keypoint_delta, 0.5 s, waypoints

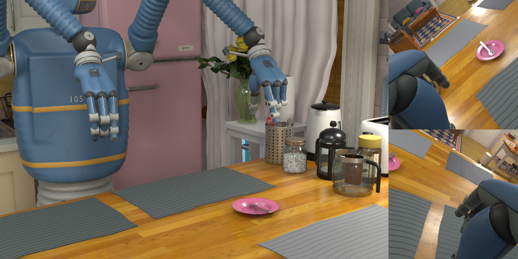R -297 398 1816, 0 100 0, 37 0 -93, 136, tips 26 -17 196, 33 166 198, 7 123 191, -22 139 194. L 254 400 2047, 0 100 0, -37 0 93, 110, tips 27 18 196, 27 -166 197, 11 -70 120, -18 -64 107. Camera 627, 0 22 98, 100 1 0

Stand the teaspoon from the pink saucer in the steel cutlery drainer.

R500500500510501475491501523i494501499m504448429r504424415 L500500499501500497498500505t500500500i500500500m500500500r500500500
